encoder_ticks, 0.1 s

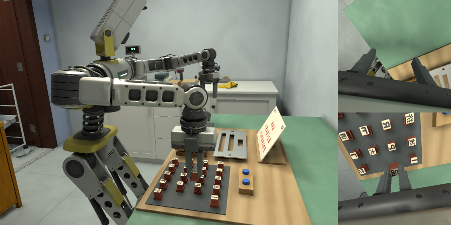R joints 110 69 -117 92 -83 82 -64, 445 -410 102, 0 0 -100, 100 -8 0, 16. L joints 86 60 -75 96 89 -102 80, 455 323 153, 0 0 -100, 70 -71 0, 80. Torso joints 379. Base. Camera 505 -1027 448, -19 94 -28, 98 18 -5
3304,2830,721,3091,1103,2982,1316,16,3025,2733,1193,3143,3061,893,2961,80,379,0,0,2048

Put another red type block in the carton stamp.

3328,2783,737,3144,1125,3008,1411,6,3024,2734,1192,3143,3061,894,2961,80,379,0,0,2048
